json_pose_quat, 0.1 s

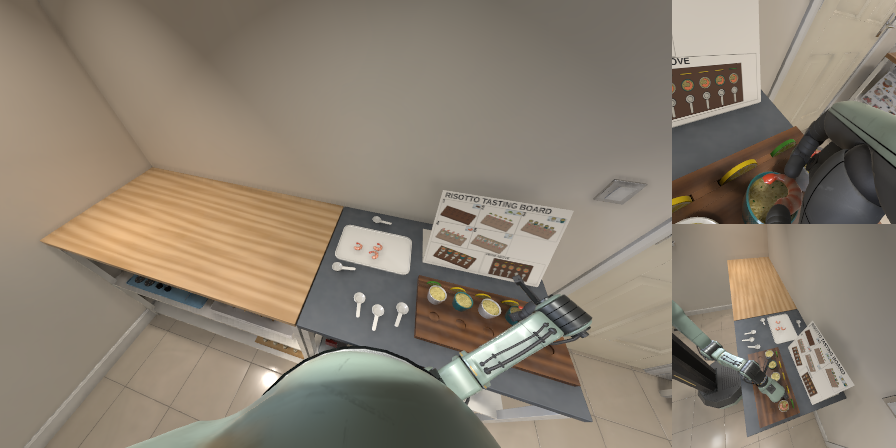R 526 -480 73, 15 10 -98, 47 -88 -1, 18, tips 22 30 129, 23 81 131, 8 54 76, -13 51 68. Base. Camera 107 20 787, 66 18 -73, 26 -96 0
{"arm": {"position": [0.526, -0.480, 0.073], "rotation": [0.028, -0.966, -0.243, -0.086], "gripper": 0.018, "thumb": [0.022, 0.030, 0.129], "index": [0.023, 0.081, 0.131], "middle": [0.008, 0.054, 0.076], "ring": [-0.013, 0.051, 0.068]}, "base": [0.000, 0.000, 0.000]}

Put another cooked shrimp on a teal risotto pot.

{"arm": {"position": [0.526, -0.479, 0.073], "rotation": [0.025, -0.966, -0.244, -0.083], "gripper": 0.003, "thumb": [0.023, 0.035, 0.128], "index": [0.024, 0.074, 0.129]}}
